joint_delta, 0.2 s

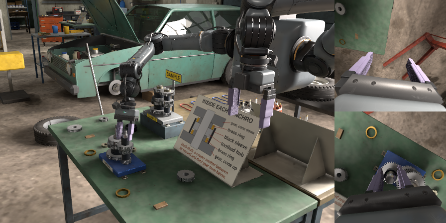R joints 82 58 -100 99 -54 -6 -92, 535 -293 153, 26 21 -94, 63 -78 0, 39. L joints 144 40 -139 95 -78 38 131, 500 343 446, 0 0 -100, 0 100 0, 94. Torso joints 552. Base. Camera 1099 861 732, -53 -78 -34, -83 56 1

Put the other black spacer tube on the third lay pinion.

R500499500500500500501506 B500500500
